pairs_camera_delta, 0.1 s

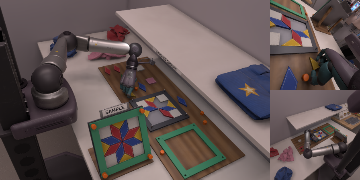R -24 23 1290, -6 77 64, -23 61 -76, 23, tips 17 20 106, 17 73 108, 7 43 74, -10 40 66, -22 39 59. Base. Camera 851, 7 -77 -64

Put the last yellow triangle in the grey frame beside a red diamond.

position x=+0 y=+0 z=+0 grip=-6 thumb thumb_x=+0 thumb_y=+4 thumb_z=+0 index index_x=+0 index_y=-5 index_z=+0 middle middle_x=+0 middle_y=+0 middle_z=+0 ring ring_x=+0 ring_y=+1 ring_z=+0 little little_x=+0 little_y=+0 little_z=+0 | base forward=+0 left=+0 turn_left=+0.0
